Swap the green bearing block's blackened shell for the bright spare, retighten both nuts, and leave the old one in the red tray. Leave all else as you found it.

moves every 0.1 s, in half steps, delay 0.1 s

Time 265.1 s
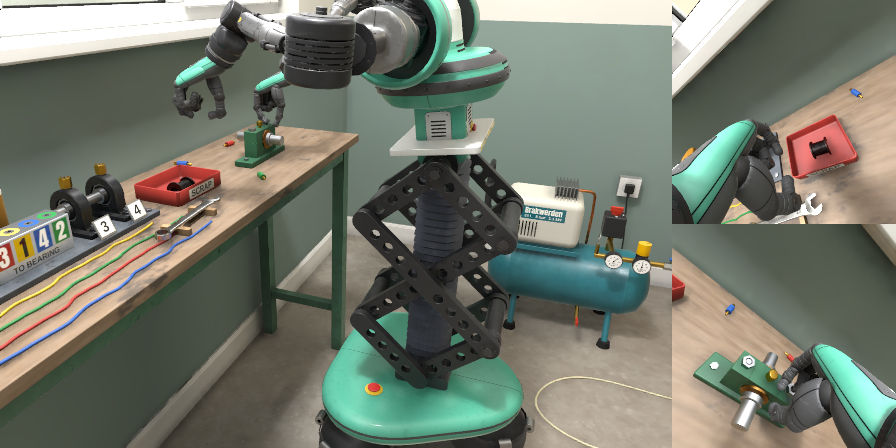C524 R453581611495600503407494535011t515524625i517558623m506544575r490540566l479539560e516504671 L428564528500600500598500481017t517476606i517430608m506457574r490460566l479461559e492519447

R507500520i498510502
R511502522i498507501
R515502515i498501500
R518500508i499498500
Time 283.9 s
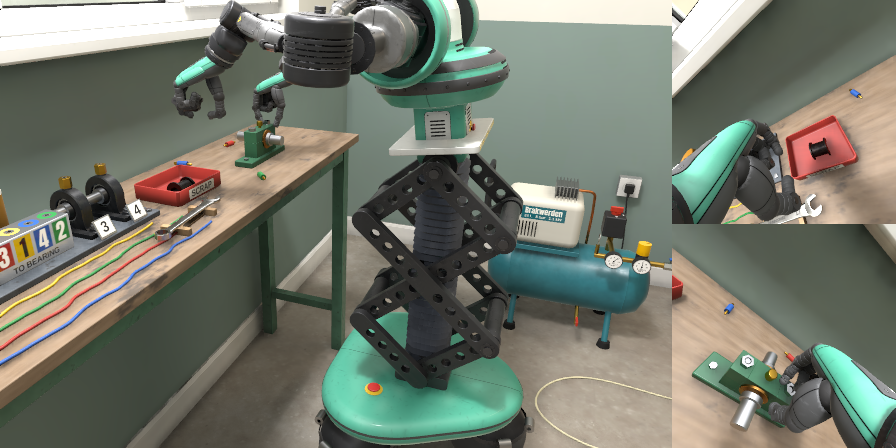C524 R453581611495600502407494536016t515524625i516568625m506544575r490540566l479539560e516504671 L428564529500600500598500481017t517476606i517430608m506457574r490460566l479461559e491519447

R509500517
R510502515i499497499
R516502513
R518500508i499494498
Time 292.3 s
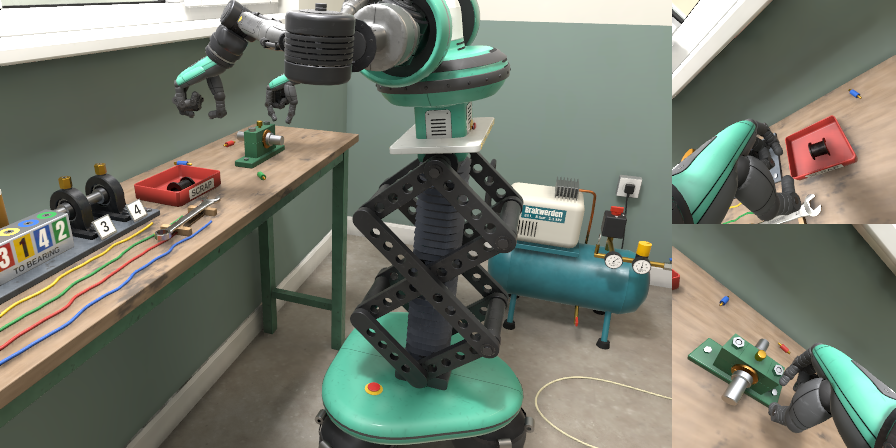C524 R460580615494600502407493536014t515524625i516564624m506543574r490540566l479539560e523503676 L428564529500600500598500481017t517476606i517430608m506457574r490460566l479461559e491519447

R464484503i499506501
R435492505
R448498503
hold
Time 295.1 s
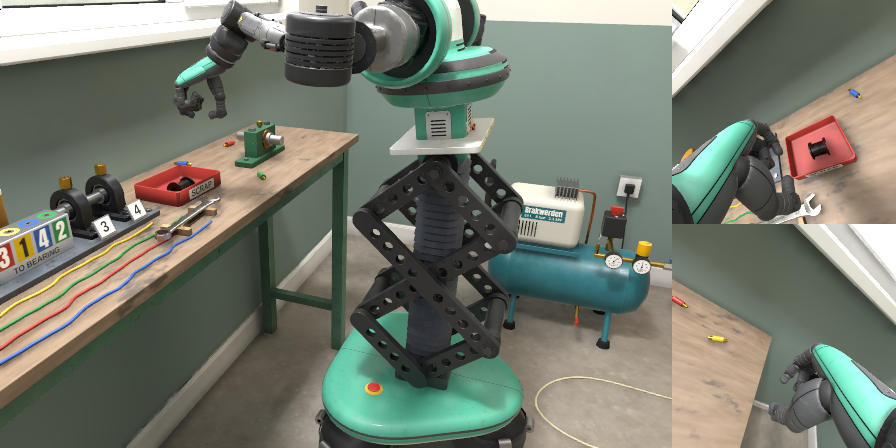C524 R488564679494600503414494551017t515524625i515569625m506544575r490540566l479539560e595528682 L428564529500600500598500481017t517476606i517430608m506457574r490460566l479461559e491519447

hold
hold
hold
Lt500502504i499496506m499500504
Lt500511514i500485515m499498521
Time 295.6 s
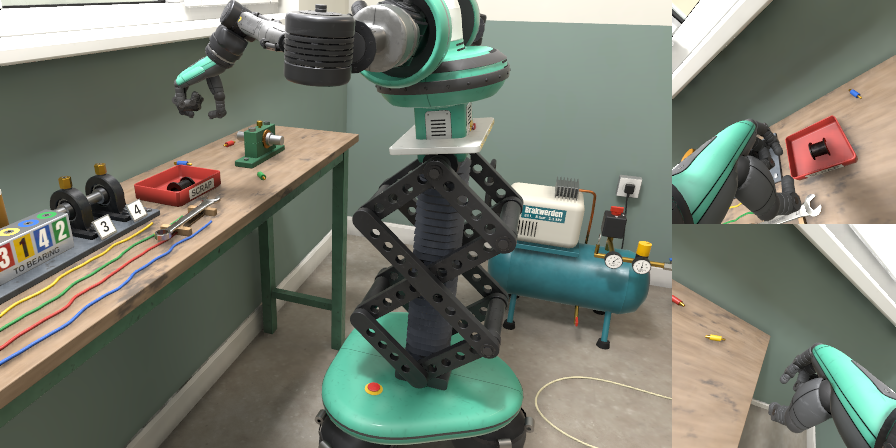C524 R488564679495600503414494551017t515524625i515569625m506544575r490540566l479539560e595528682 L428564529500600500598500481017t517476606i517430608m506457574r490460566l479461559e491519447

Lt501524517i503473516m498478542
Lt498531511i506472509m500445544
Lt498524503i506482501m501447527
Li504493499m502461507
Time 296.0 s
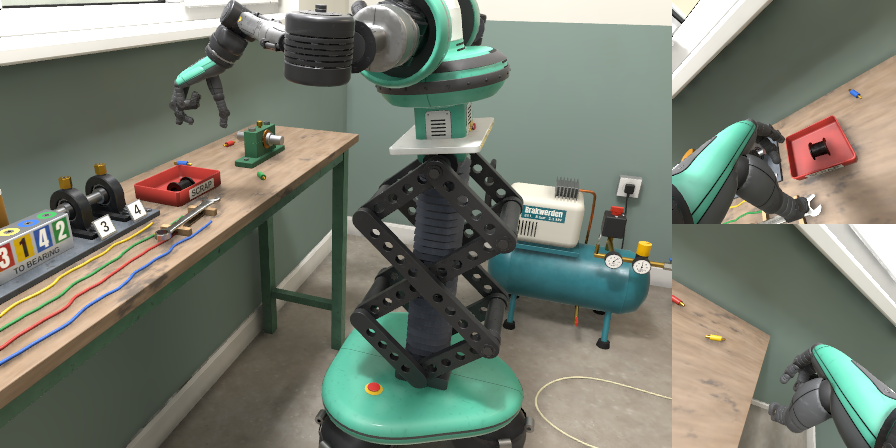C524 R488564679495600503414494551017t515524625i515569625m506544575r490540566l479539560e595528682 L428564529500600500598500481079t517504624i521399625m505421624r490460566l479461559e491519447

Lt499505499i502497499m501483499
hold
Lm500497500
hold
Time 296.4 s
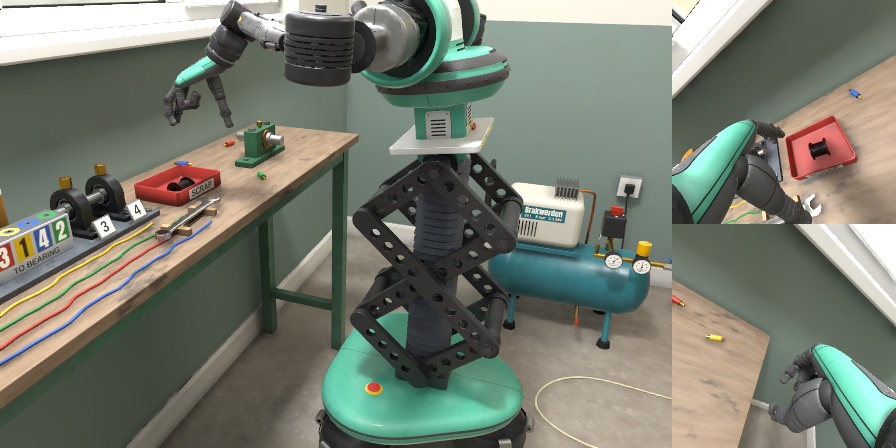C524 R488564679495600503414494551017t515524625i515569625m506544575r490540566l479539560e595528682 L428564529500600500598500481096t515512623i524394624m506394625r490460566l479461559e491519447

hold
L495498504500504504500
L487494507500510509500
L480490512498514515500
L475484516497520521500
L469480522496526528500
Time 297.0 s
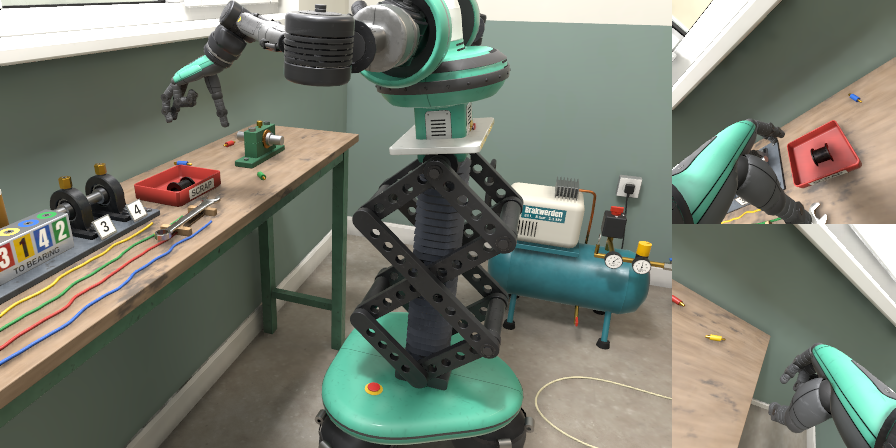C524 R488564679495600503414494551017t515524625i515569625m506544575r490540566l479539560e595528682 L424563531491600499596508473096t515512623i524394624m506394625r490460566l479461559e491519447

L467474527495532534500
L464468532493538542500
L465462538489544549500
L467456543484550553500
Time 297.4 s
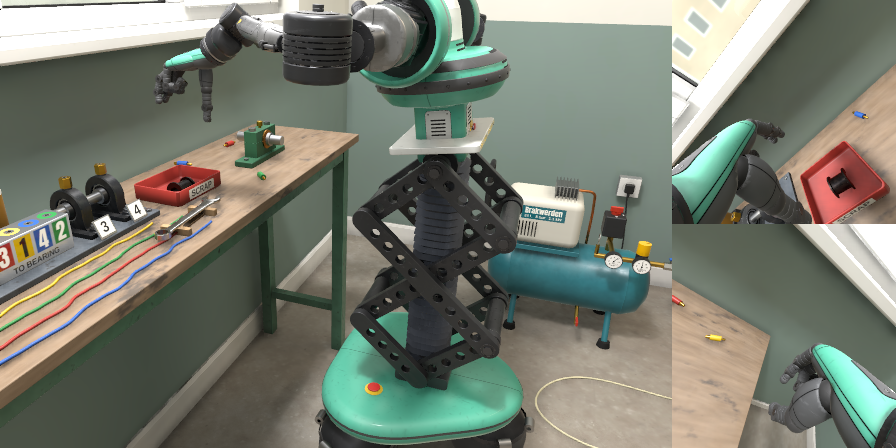C524 R488564679495600503414494551017t515524625i515569625m506544575r490540566l479539560e595528682 L417558536470595499584527453096t515512623i524394624m506394625r490460566l479461559e491519448

L474452550480554560500
L484448553477556565500
L497448558472560571500
L511450561466564577500
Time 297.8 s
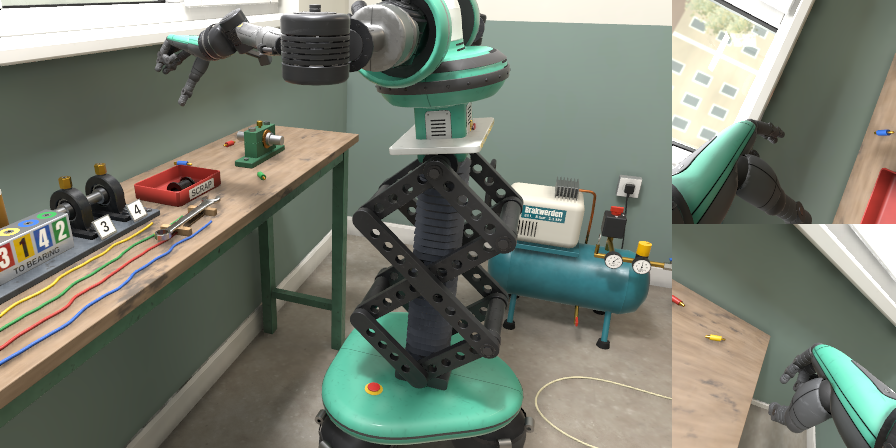C524 R488564679495600503414494551017t515524625i515569625m506544575r490540566l479539560e595528682 L410547546434575506544545422096t515512623i524394624m506394625r490460566l479461559e490519448

L530458565463568582500
L548468566461572586500
L565482564457574588500
L581500557456576590500
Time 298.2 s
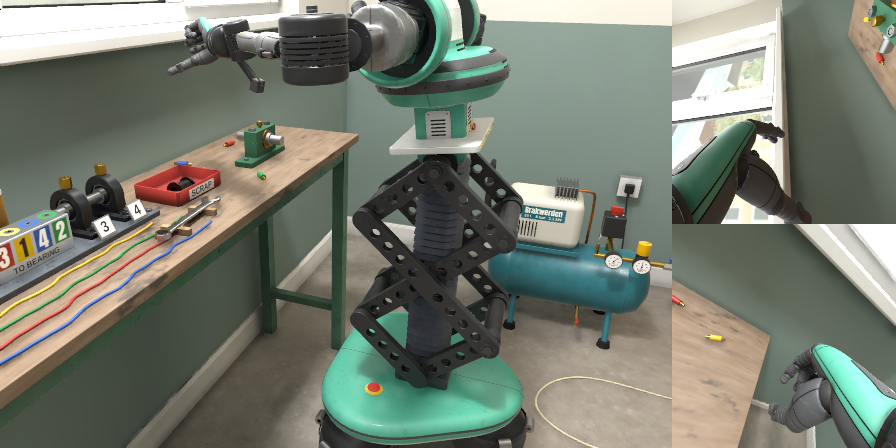C524 R488564679495600503414494551017t515524625i515569625m506544575r490540566l479539560e595528682 L415537561411532532476526406096t515512623i524394624m506394625r490460566l479461559e490519448

L595522547455578592500
L603544533455582592500
L606562516453584595500
L591566501453582604500
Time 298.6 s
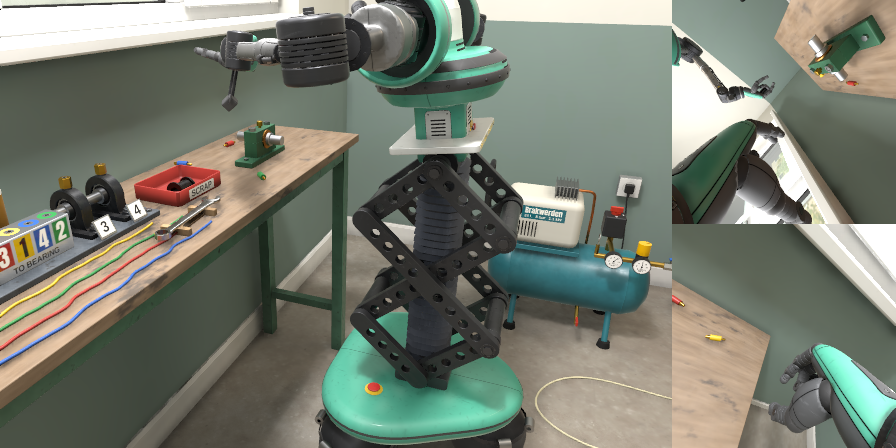C524 R488564679495600503414494551017t515524625i515569625m506544575r490540566l479539560e595528682 L436539573434494575431466437096t515512623i524394624m506394625r490460566l479461559e489520448

L565556490458576616500
L539544483465572625500
L520540477467572624500
L508542470465570616500
